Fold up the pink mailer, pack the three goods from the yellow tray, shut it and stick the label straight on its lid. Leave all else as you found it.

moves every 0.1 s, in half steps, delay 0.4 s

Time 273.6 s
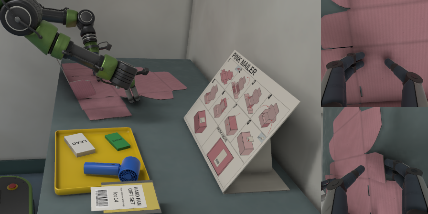C525 R484637569521578559533551421045t500469646i512531647m488530647e404560510 L443642618521597509522504403045t500532645i512470646m488469646e344569613

R464490581473486492500
R464510581474486489500
R467518570477488492500 Lt500505501
R478516544485492494500m500497500
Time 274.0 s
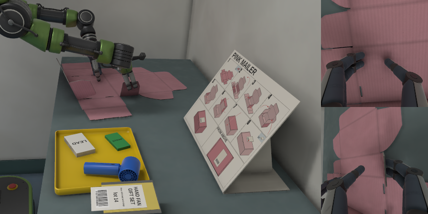C525 R479629582520584551538541417046t500469646i512531647m488532647e395563515 L443642618521597509522504403045t500532646i512470646m488469647e345569613

R481504510492496498500
R461490474496498500500m500496499
R443486454489498501500
R438492454478496501500
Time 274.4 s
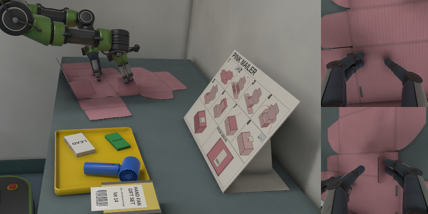C525 R473631594521589540546527415046t500469646i512531647m488532647e395563521 L443642619521597509522504403045t500532646i512470646m488469646e345569613

R445502466468492499500
R453508476463490499500
R457516480462488498500m500501501
R464524483465490498500
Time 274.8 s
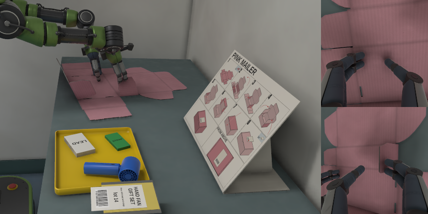C525 R467629589521591536547523415045t500469646i512531647m488529646e389566518 L443642619521597509522504403045t500532645i512470646m488469646e344569613

R473536487471492497500
R487548493m500501500 Lt500504502
R497556499491498500500
R505562502 Lm500500501
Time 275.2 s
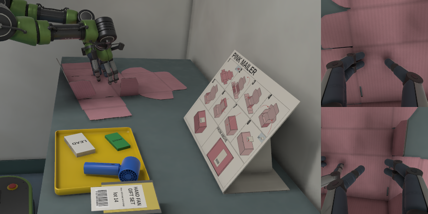C525 R458632584520597514553502415045t500469646i512531647m488530647e382568517 L443642619521597509522504403045t500532645i512470646m488470646e345569613

R505554502
R503536501 Lt500504501
R501524497499500498500
R501524497
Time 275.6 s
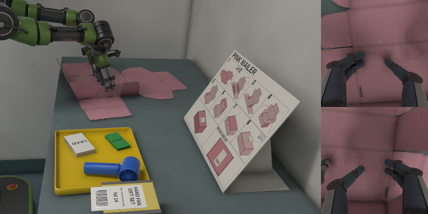C525 R456640583520598507555495416045t500469646i512531647m488530647e383567519 L443642618521597509522504403045t500532646i512470646m488469646e345569613

Rt500498501 Lt500503501m500500499
hold
Rt500497502 L491504500503500505500t500502501
L489464501503496505500
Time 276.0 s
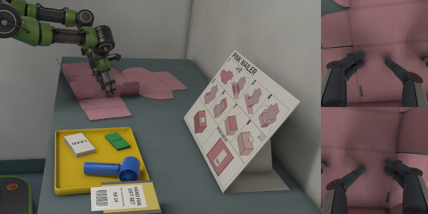C525 R457643584520598508555496417044t500470645i512531647m488531646e385566520 L442642618521597509522504403046t500533646i512470646m488470647e345569613

Rm500499501 L483428502501490502500
Rt500496502 L473412505498476496500t500499500m500500501
Rm500499502 L457426505495466496500t500497499
L449448507493458495500
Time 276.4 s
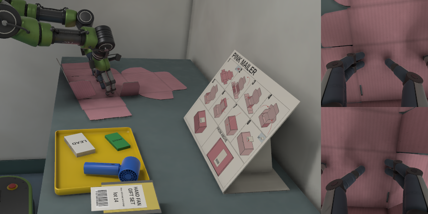C525 R457643584519598508555496417044t500470644i512531647m488531646e385566520 L441642618520598509522505403046t500533646i512470646m488470646e345569613

Rt500496503 L447460508492456493500
L447466508492454493500
Rt500495502 L447470506492454493500
Rt500495502 L446472505492454493500
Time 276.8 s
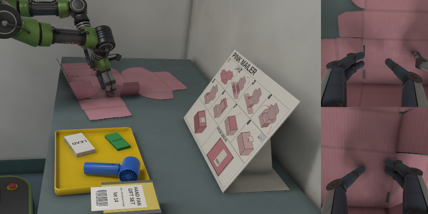C525 R457642583519598508555496417044t500469645i512531647m488530646e385566520 L436629619520597511536503407046t500533646i512470646m488470647e336571611

L441474505492454493500
Rt500494502 L436480503492454493500
L430486501493456490500
L423494496493456490500
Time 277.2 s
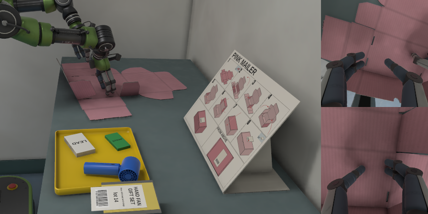C525 R457642583519598508555496417044t500470646i512531647m488530647e385566520 L425622620521597511563495422045t500532646i512470646m488470647e319572607

L417504495494456489500
L412516493494456489500
Rt500493501m500501500 L424540494495460491500
L453574498496472493500
